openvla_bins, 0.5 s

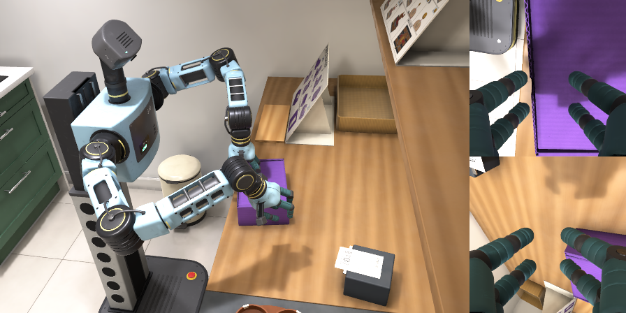R 129 146 1187, 54 48 69, -84 27 47, 25, tips 18 -21 131, 19 20 131, -19 21 131, -19 -20 131. L 28 64 1425, 6 82 57, 100 -3 -6, 38, tips 18 27 131, 19 -27 131, -19 -27 132, -19 30 131. Base. Camera 1838, -6 -82 -58

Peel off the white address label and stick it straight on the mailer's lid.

149 144 115 85 184 123 58 128 128 128 128 128 128 128 128 128 128 128 128 147 79 160 108 188 145 27 128 119 128 128 135 128 128 135 128 128 117 128 128 128 128
